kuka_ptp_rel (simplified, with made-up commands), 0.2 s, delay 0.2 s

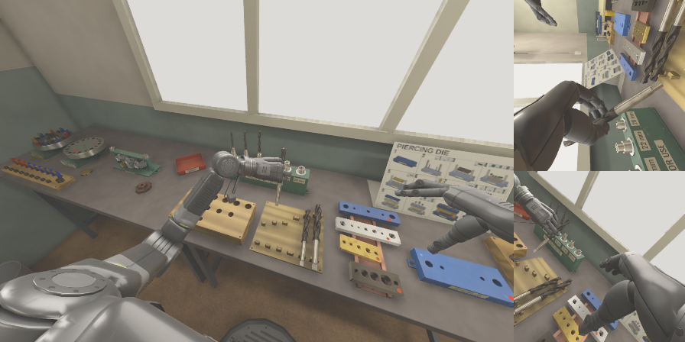R joints 90 85 -78 136 -100 42 -150, 386 -208 314, 24 29 -93, 81 46 36, 96, tips 15 -12 123, 21 106 124, 4 106 125, -13 107 122, -28 104 102. L joints 28 25 -14 108 65 -63 -80, 535 121 202, 77 -18 -61, 7 98 -20, 11, tips 16 -33 124, 24 -60 125, 7 -60 125, -10 -43 56, -22 -42 50. Torso joints 372. Base. Head 21 41. Camera 71 30 625, 70 28 -66, 36 -93 0

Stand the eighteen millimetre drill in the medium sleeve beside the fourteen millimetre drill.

L: PTP_REL {A1 0.49, A2 0.46, A3 0.80, A4 -1.25, A5 -0.12, A6 4.66, A7 -6.64}
L: GRIP(0.0)
